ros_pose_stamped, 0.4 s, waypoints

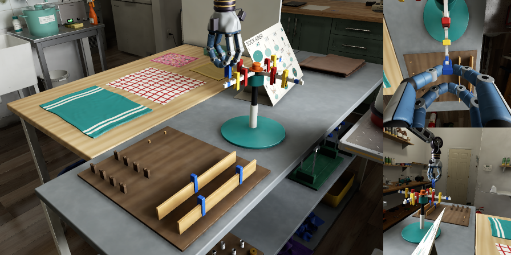R 661 310 1179, 0 1 -100, -100 3 0, 11, tips 18 -12 145, 18 14 145, -18 5 143, -18 -4 142. Base. Camera 80 1076 1499, 60 -63 -49, -74 -67 -4
pose: {position: {x: 0.6613, y: 0.3102, z: 1.1787}, orientation: {x: -0.695, y: 0.719, z: 0.004, w: 0.001}}
gripper: {position: 0.0109}
thumb: {thumb_x: 0.0185, thumb_y: -0.0124, thumb_z: 0.1453}
index: {index_x: 0.0184, index_y: 0.0144, index_z: 0.1453}
middle: {middle_x: -0.0184, middle_y: 0.0052, middle_z: 0.1425}
ring: {ring_x: -0.0184, ring_y: -0.0040, ring_z: 0.1424}
base: {forward: 0.0000, left: 0.0000, turn_left: 0.000}

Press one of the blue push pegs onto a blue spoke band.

pose: {position: {x: 0.6619, y: 0.3052, z: 1.1428}, orientation: {x: -0.693, y: 0.720, z: 0.004, w: 0.013}}
gripper: {position: 0.0000}
thumb: {thumb_x: 0.0184, thumb_y: 0.0194, thumb_z: 0.1250}
index: {index_x: 0.0184, index_y: -0.0297, index_z: 0.1147}
middle: {middle_x: -0.0184, middle_y: -0.0305, middle_z: 0.1154}
ring: {ring_x: -0.0184, ring_y: 0.0310, ring_z: 0.1154}
base: {forward: 0.0000, left: -0.0001, turn_left: 0.000}
